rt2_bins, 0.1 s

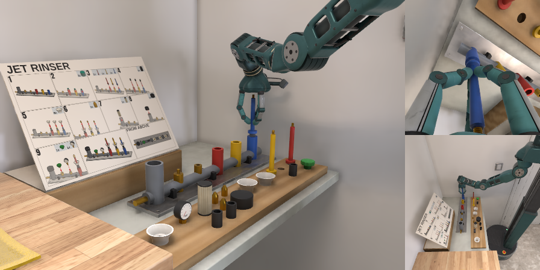R 639 -80 119, -3 2 -100, -37 93 3, 6, tips 0 -9 151, 10 6 152, -12 7 151. Base. Camera -339 673 382, 84 -48 -25, -50 -87 0

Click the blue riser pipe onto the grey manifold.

0 128 128 123 128 128 128 187 128 128 128 128 128 128 128 128 128 128 128 128
